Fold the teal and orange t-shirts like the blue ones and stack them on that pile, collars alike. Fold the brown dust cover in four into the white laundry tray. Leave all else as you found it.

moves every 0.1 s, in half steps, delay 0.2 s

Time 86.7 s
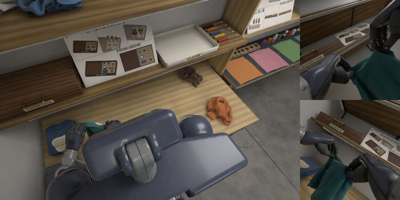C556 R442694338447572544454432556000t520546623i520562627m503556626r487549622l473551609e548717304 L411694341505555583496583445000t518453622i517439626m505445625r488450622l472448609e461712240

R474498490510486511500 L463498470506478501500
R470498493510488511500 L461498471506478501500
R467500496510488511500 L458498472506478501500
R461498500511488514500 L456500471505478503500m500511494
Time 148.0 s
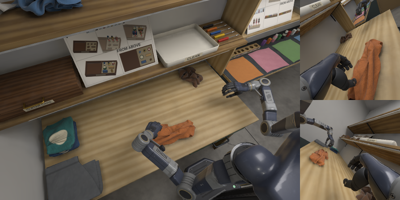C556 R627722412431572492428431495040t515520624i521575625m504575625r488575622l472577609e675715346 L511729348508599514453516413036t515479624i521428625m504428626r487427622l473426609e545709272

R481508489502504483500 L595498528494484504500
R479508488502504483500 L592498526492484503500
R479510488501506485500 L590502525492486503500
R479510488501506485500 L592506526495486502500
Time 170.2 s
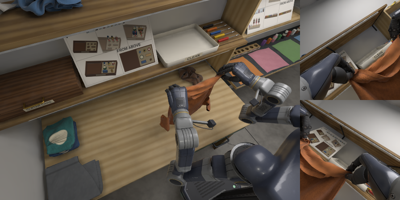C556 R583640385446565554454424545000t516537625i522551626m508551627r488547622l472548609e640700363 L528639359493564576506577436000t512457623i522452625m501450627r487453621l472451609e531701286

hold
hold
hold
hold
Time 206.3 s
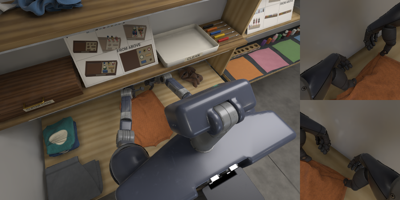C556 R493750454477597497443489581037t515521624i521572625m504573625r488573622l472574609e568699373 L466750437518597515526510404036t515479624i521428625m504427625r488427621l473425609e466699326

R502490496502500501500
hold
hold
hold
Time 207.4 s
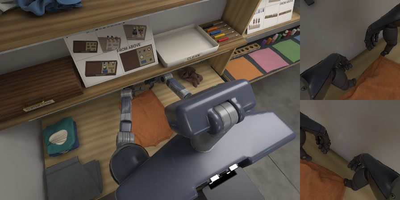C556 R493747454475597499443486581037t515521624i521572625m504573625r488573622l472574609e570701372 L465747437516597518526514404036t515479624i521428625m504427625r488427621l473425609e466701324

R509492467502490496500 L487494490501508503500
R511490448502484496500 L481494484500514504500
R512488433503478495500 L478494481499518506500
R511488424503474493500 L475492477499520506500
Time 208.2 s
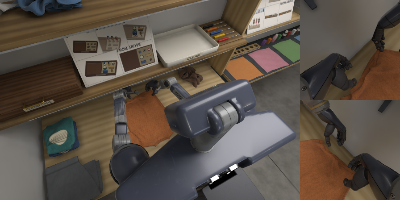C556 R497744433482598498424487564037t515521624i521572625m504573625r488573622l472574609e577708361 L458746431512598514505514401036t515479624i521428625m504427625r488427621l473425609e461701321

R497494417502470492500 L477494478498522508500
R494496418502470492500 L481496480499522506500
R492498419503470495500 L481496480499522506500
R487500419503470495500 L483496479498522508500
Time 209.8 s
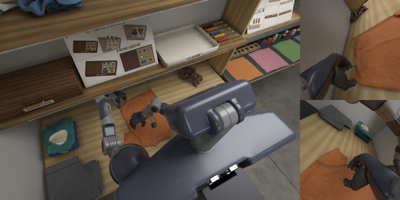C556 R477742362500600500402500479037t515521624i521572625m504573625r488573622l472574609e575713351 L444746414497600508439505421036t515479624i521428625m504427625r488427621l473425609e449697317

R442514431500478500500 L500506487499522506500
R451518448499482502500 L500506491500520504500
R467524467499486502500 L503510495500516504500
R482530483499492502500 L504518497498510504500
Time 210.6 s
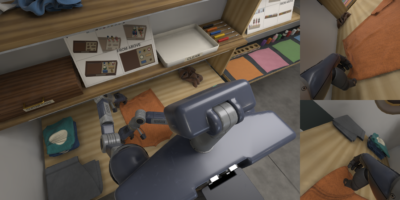C556 R460751343500600500409500458037t515521624i521572625m504573625r488573622l472574609e559707357 L444751411493599510422500437036t515479624i521428625m504427625r488427621l473425609e448695320

hold
hold
L503500499
hold
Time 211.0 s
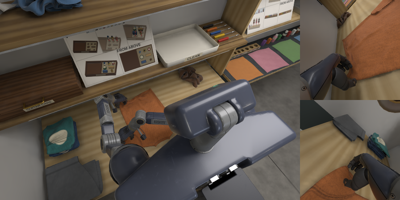C556 R460752343500600500409500458037t515521624i521572625m504573625r488573622l472574609e560708357 L443751411493599510422500437036t515479624i521428625m504427625r488427621l473425609e448695320

R504498502
hold
hold
hold
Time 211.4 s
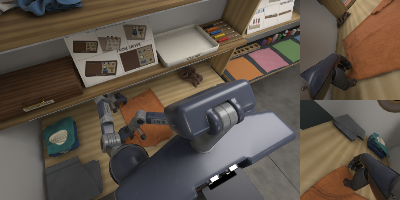C556 R460752343500600500409500458037t515521624i521572625m504573625r488573622l472574609e560708357 L444752411493599510422500437036t515479624i521428625m504427625r488427621l473425609e448695320

R503504499 L503500499
R504508500 L504506500
R505512498 L507510499
R505514498 L509514500
R507516499 L508516502
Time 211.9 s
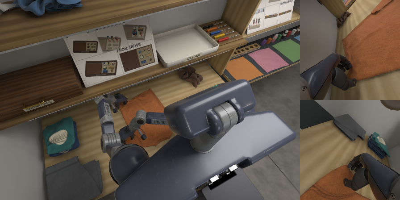C556 R461753343500600500409500458037t515521624i521572625m504573625r488573622l472574609e560708357 L444753411493599510422500437036t515479624i521428625m504427625r488427621l473425609e448695320

R506518501 L508514502
R504514500 L506510501
R503508499 L504508500
R504504497
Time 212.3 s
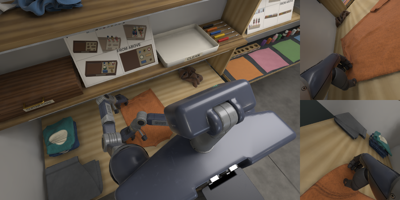C556 R461756344500600500409500458037t515521624i521572625m504573625r488573622l472574609e561709356 L445756412493599510422500437036t515479624i521428625m504427625r488427621l473425609e449695321

L504500497
R503500499498498499500i500500501
Rt500501500
R503502499500500500500i501500501
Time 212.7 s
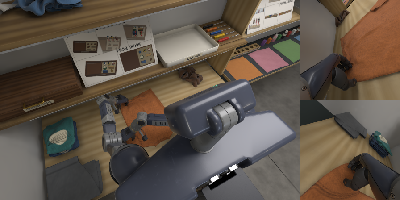C556 R462757343500600500409500458037t515521624i521572625m504573625r488573622l472574609e562709355 L445757412493599510422500437036t515479624i521428625m504427625r488427621l473425609e450695321

Ri501501500
L503498499
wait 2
L501502498
R504504497 L501504498
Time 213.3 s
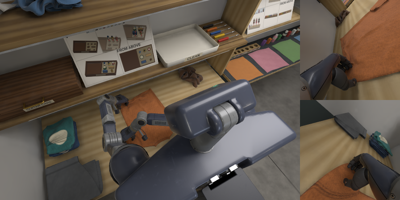C556 R462757344500600500409499458036t515522624i521572625m504573625r488573622l472574609e562709355 L446757412493599510422500437036t515479624i521428625m504427625r488427621l473425609e450695321

Rt500499500 L503504499
R503506499i500501500
L501504498
hold
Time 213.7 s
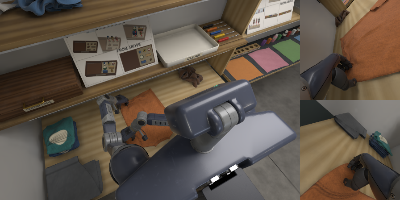C556 R462757343499600500409499458036t515521624i521572625m504573625r488573622l472574609e562709355 L446758412493599510422501437036t515479624i521428625m504427625r488427621l473425609e450695321

Li501499501
Li501498501
Ri500502501
hold
Rt500505500i500496500m500495500r500495500l500494500 Lt500495500i500505500m500504500r500504500l500504500
R506504501i500495500 L504506500
R508506502i500495500m500495500r500495500l500495500 Lt500495500i500506500m500504501r500504500l500504500
R508506502t500504500i500495500m500495500r500495500l500495500 L504506500t500496500i500506500m500504501r500504500l500505500
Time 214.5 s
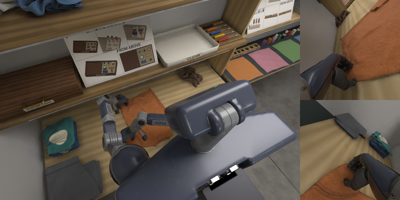C556 R462757343499600499409499458033t515523624i521571625m504570625r488570622l472571609e561709355 L446758412493599510422501437032t515477624i521430626m504429625r488430621l473428609e450695322

R508506502t500504500i500495500m500495500r500495500l500495500 L504506500t500496500i500505500m500504500r500504500
R508506502t500504500i500494500m500495500r500495500l501495500 L504508500t500496500i500506500m500506500r500504500l500505500
R508506502t500504500i500494500m500495500r500495500l501495500 Lt500496500i500506500m500505500r500504500l500505500
R510506502t500504500i500494500m500495500r500495500l500496500 L504506497t500496500i500506500m500505500r500504500l500505500
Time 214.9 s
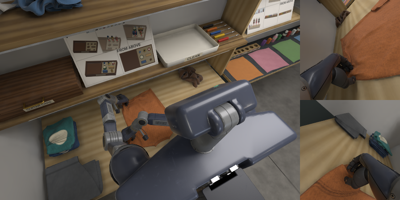C556 R463757344499600499409499458022t515528624i521565626m504564625r488564622l472565609e562709355 L447758413493599510422501437021t515471624i521436626m504435625r488435621l473433609e450694323

R510506502t500504500i500494500m500495500r500495500l500496500 L503508499t500496500i500506500m500506500r500504500l500506500
R508506502t500505500i500494500m500495500r500495500l500496500 L504508500t499495500i500506500m500505500r500504500l500506500
R508508502t500505500i500494500m500494500r500495500l500496500 L504506500t499495500i500506500m500505500r500504500l500506500
R508508502t500505500i500493500m500494500r500495500l500496500 Lt500495500i500507500m500506500r500504500l500506500
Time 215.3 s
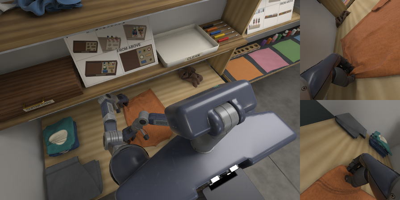C556 R464757345499600499409499458011t515533624i521558626m504558626r488557622l472559609e563710355 L448757414493599510422501437009t516467625i521443626m504442626r488440621l472440610e451694323

R508508502t500505500m500494500r500494500l500496500 L504508497t500495500i500507499m500506500r500504500l500506500
Rt500506500i500498499m500494500r500494500l500496500 L502508496t500494499i500507498m500506499r500504500l500506500
Rt500507499i500500499m500494499r500495500l500495500 Lt500495499i499503499m500507499r500504500
Rt500506499i500498499m500497499l500496500 Lt501482494i498510496m500505497r500508500
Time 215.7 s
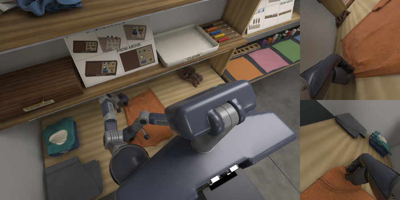C556 R464757345499600499409499458003t515536625i521554627m504552626r487551622l472554609e564710354 L448758415493599510422501437001t515465626i522449626m504447626r488445621l472448610e451694324

R504506500t502519493i499487495m501494496 Lt503469487i498517493m500509495
Rt504533485i498480491m501490494 Lt506458478i497523489m501512493
Rt506542478i497476488m501487493
hold
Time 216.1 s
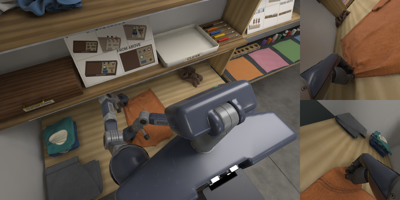C556 R465757345499600500409499458000t515537625i521551626m504550626r487547622l472549609e564710354 L448758414493599510422501437000t513464625i519450625m503449626r487453622l472451610e451694324

Rt505540478 L502508496
hold
Rt504540478
Lt505458478i496523488
R505502498 L503506495
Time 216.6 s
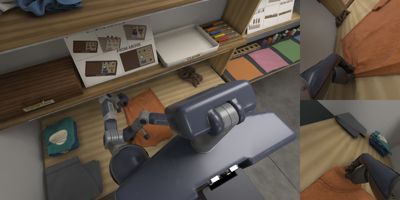C556 R465757345499600500409499458000t516538625i522551626m508550626r487547622l472549609e564710354 L448758415493599510422501437000t515464625i522450625m505449626r488453621l472451610e451694324

R507494499 L503504493
R510484502 L503500493
R513472506 L506496492
R519464507501500498500 L506490492499500502500
R523462508 L507486494
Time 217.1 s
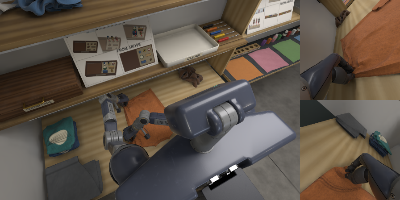C556 R466756346500600500409500457000t516538625i522552626m508550627r487547622l472549609e565710354 L448757414493599510422501437000t515463625i522449626m505449626r488453621l472451610e451694323

R525462512 L505484498
R530462516 L506484501
R532468517 L508484502
R534474516 L512484503
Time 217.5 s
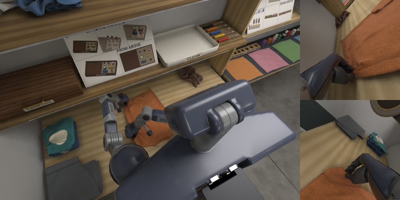C556 R469749347501600500409501458000t516538625i522552626m508550627r487547622l472549609e568711354 L449756414492599509422500437000t515463625i522449626m505449626r488453621l472451610e451696322

R538478518 L514488504
R540482519 L514490504
R541488521 L514494504
R541494521 L514498507
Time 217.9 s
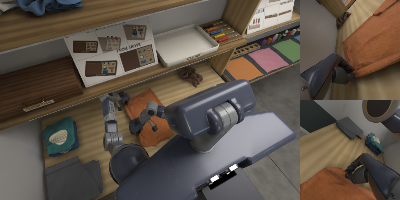C556 R477742352501600500409501458000t516538625i522552626m508550627r487547622l472549609e572712352 L451752415492599509422500437000t515463625i522449626m505449626r488453621l472451610e451695322

R541498521 L514500507
R543504520 L515500505
R543510520 L515500505
R542514519 L515500505
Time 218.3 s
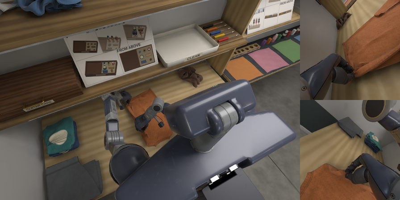C556 R486740357500600500409500458000t516538625i522552626m508550627r487547622l472549609e577714348 L454752416492599509422500437000t515463625i522449626m505449626r488453621l472451610e452695323

R540516519 L514502504
R537520520 L514504504
R535526519 L513504506
R533528515 L513506506
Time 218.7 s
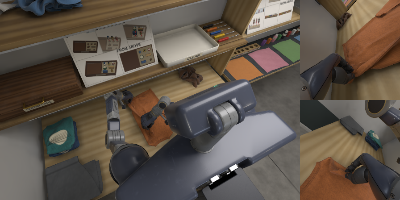C556 R495743362500600500409500458000t516538625i522552626m508550627r487547622l472549609e581716341 L457752418492599509422500437000t515463625i522449626m505449626r488453621l472451610e453695324

R529530514 L512508503
R524530511 L510508502
R518528508 L508506502
R514522504 L506504501
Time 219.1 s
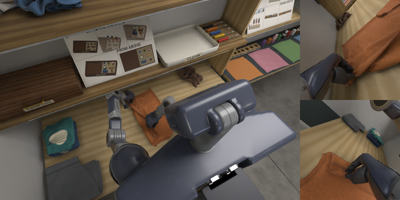C556 R502749366501600500409501458000t516538625i522552626m508550627r487547622l472549609e582717335 L459754419492599509422500437000t515463625i522449626m505449626r488453621l472451610e455694326

R508514502 L504502500
hold
hold
hold
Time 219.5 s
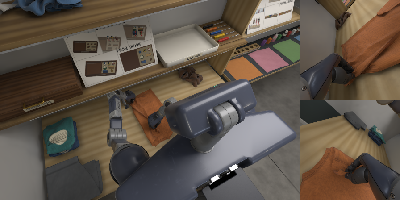C556 R505754368501600500409501458000t516538625i522552626m508550627r487547622l472549609e583717332 L461755420492599509422500437000t515463625i522449626m505449626r488453621l472451610e455694326

R506498501t504535481i497479490m497489493r500502500l500502501 L504498500t504463481i497521490m500510494r500497501l500498500
R511498505t501516493i498495497m496501498r500508500l498509502 L509498504t502483493i499504497m500497498r499488501l497490501
R514500507499500502500t499491499i499514499m497516499r499524502l499520501 L514496509t500507499i499486500m500482501r499479501l498481501
R518500508t500482500i500519499m498524501r499523500l500522500 L517496510t500517499i500481500m501481499r500479500l500481500
R524498511t500479500i500520499m499520499r500516499l502514499 L522498510t500521500i499481499m500484499
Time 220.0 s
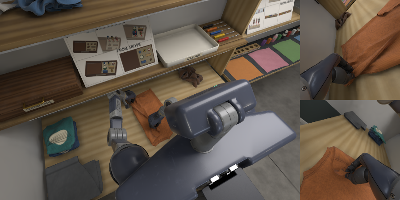C556 R506754368501600500410501457000t516538625i521552626m507551626r487548622l472551610e583717332 L461755420492599509422500437000t515462625i521449626m504449626r488451622l472450610e456694327

R525498512t500488500i500511500m500508499l502507499 L524498511500498500500t500513500i500489499m500493499r501493499l501493499
R525500512t500497500i500502500 L525496512t500504500i500496499m500498500l501495499
R525500512t500501500 L526498510
R525498512m500499500 L524498509
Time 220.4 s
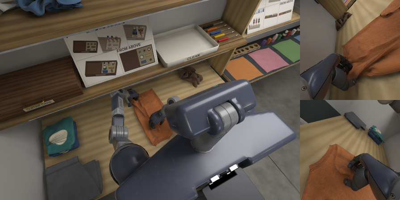C556 R511754371500600500409500458039t515520624i521574625m504574625r487573622l472573610e583717330 L466755424492599509423500437036t515479624i521428625m504427625r487428622l471428610e458692330

R524496511t500501500 L523498508t500499500
R522490510 L520492509t500495500m500501500r500505500l501505500
R518482508 L521484508t501490499i500503500m500502500
R515478505 L515478505t501484497i500507499m500504499
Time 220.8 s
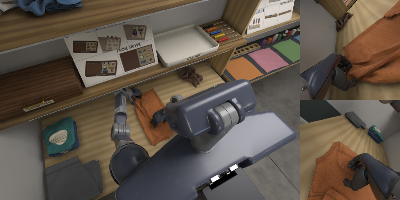C556 R516754374500600500409500457037t515521624i521572625m504573625r487573622l473575610e583717329 L471755426492599509423500436037t515479624i521427625m504427625r488427621l472425609e460691332

R512476503 L512474503t500504500i500500501m500499500r500496500l500496500
R508474502 L508472502
R505472503 L504472500t499510502
R504474500 L503476499r500499500
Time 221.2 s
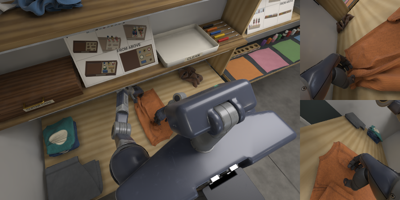C556 R519750376500600500409500457036t515521624i521572625m504573625r487573622l473575610e583717329 L474751428492599509423499436022t516468623i521431625m504430625r488431622l473429609e461690333

R503476499 L501476498
R501482498 L501480498
R501486498 L501486498
R501492498 L501492498
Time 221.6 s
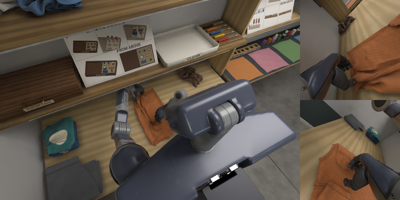C556 R520744376500600500410500457036t515521624i521572625m504573625r487573622l473575610e583717332 L475745429492599509423500436035t515478624i521428626m504428625r488427622l473425609e460690333

hold
hold
hold
hold
